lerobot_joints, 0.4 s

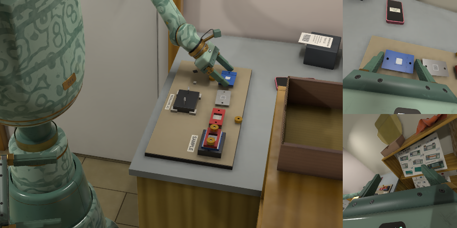R joints -24 48 40 106 -71 62 -61, 407 -446 384, 80 60 -10, 52 -76 -37, 110. L joints 11 66 -56 81 -28 -22 -58, 422 517 38, 75 13 -65, 16 -99 0, 83. Torso joints 453. Base. Camera 860 -967 1071, -31 72 -62, 92 40 1
{"right_j1.pos": -23.5, "right_j2.pos": 47.6, "right_j3.pos": 40.2, "right_j4.pos": 106.3, "right_j5.pos": -70.8, "right_j6.pos": 62.0, "right_j7.pos": -61.4, "right_grip.pos": 100, "left_j1.pos": 11.4, "left_j2.pos": 66.3, "left_j3.pos": -56.4, "left_j4.pos": 81.1, "left_j5.pos": -27.6, "left_j6.pos": -22.3, "left_j7.pos": -58.3, "left_grip.pos": 76, "t1.pos": 452.9, "forward.pos": 0.0, "left.pos": 0.0, "turn_left.pos": 0.0}

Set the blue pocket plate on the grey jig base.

{"right_j1.pos": -23.5, "right_j2.pos": 47.6, "right_j3.pos": 40.2, "right_j4.pos": 106.3, "right_j5.pos": -70.8, "right_j6.pos": 62.0, "right_j7.pos": -61.4, "right_grip.pos": 100, "left_j1.pos": 11.7, "left_j2.pos": 66.7, "left_j3.pos": -56.7, "left_j4.pos": 81.7, "left_j5.pos": -26.8, "left_j6.pos": -22.5, "left_j7.pos": -58.6, "left_grip.pos": 70, "t1.pos": 452.9, "forward.pos": -0.1, "left.pos": 0.0, "turn_left.pos": 0.0}
